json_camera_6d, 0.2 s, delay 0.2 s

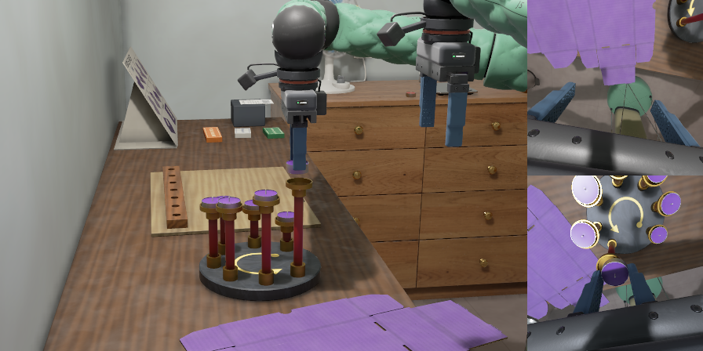R 57 -27 1219, 1 96 29, -6 -29 96, 36. L 247 -67 1021, 0 96 28, -8 -28 96, 110. Base. Camera 548, 0 -96 -28
{"right": {"position": [0.057, -0.027, 1.219], "rotation": [-0.998, 0.024, -0.058, -0.062, -0.285, 0.956], "gripper": 0.036}, "left": {"position": [0.247, -0.067, 1.021], "rotation": [-0.997, 0.027, -0.076, -0.081, -0.281, 0.956], "gripper": 0.110}, "base": [0.000, 0.000, 0.000]}

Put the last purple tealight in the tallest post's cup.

{"right": {"position": [0.059, -0.021, 1.212], "rotation": [-0.998, 0.022, -0.058, -0.062, -0.280, 0.958], "gripper": 0.029}, "left": {"position": [0.247, -0.068, 1.023], "rotation": [-0.997, 0.027, -0.076, -0.081, -0.280, 0.957], "gripper": 0.110}, "base": [0.000, 0.000, 0.001]}
